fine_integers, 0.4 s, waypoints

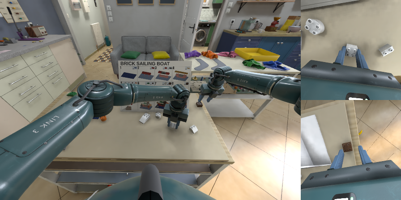R 631 -335 67, 22 2 -97, 2 -100 -1, 45. L 466 -119 33, 0 0 -100, -36 -93 0, 31. Base. Head 0 40. Camera 114 0 503, 76 0 -64, 0 -100 0
63095,-33540,6667,-31071,-224,-3531,4513,46607,-11918,3276,30878,-5776,-30,3085,0,0,0,-1,7005

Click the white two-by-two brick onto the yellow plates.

63095,-33536,6665,-31143,-202,-3363,4513,46604,-11919,3875,30927,-5577,-20,41,-9,2,1,-130,7086
